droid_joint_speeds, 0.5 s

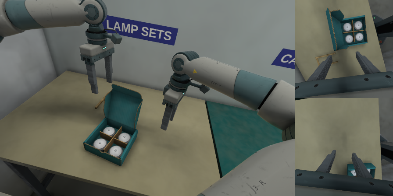R joints 135 49 -122 110 -58 89 -18, 507 -300 137, -10 0 -100, -93 34 9, 58. L joints 119 15 -89 86 122 -97 -27, 543 -10 230, -7 -6 -100, -98 21 5, 86. Torso joints 496. Camera 85 -230 585, 77 5 -63, 17 -98 13

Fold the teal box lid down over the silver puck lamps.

[0.00, -0.01, 0.00, 0.00, 0.00, 0.00, 0.02, 0.54, 0.05, -0.34, -0.04, -0.12, -0.07, 0.09, 0.18, 0.33, 0.001]
